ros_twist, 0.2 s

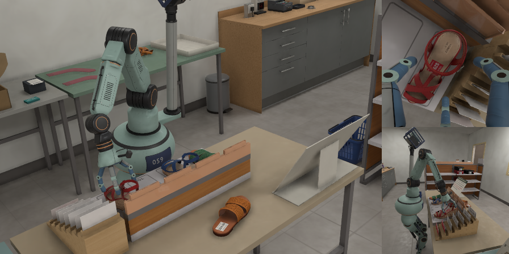R 323 -360 141, 33 1 -94, 3 -100 0, 121, tips 0 -69 147, 59 34 146, -59 34 146. Base. Camera 1659 -1024 1049, -72 55 -42, 63 77 -6

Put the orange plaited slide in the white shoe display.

twist: {linear: {x: -0.075, y: 0.009, z: 0.180}, angular: {x: -0.02, y: 0.02, z: 0.00}}
gripper: {position: 0.124}
thumb: {thumb_x: 0.000, thumb_y: -0.014, thumb_z: 0.001}
index: {index_x: 0.015, index_y: 0.003, index_z: 0.000}
middle: {middle_x: -0.010, middle_y: 0.003, middle_z: 0.001}
cmd_vel: {linear: {x: 0.000, y: 0.000}, angular: {z: 0.00}}
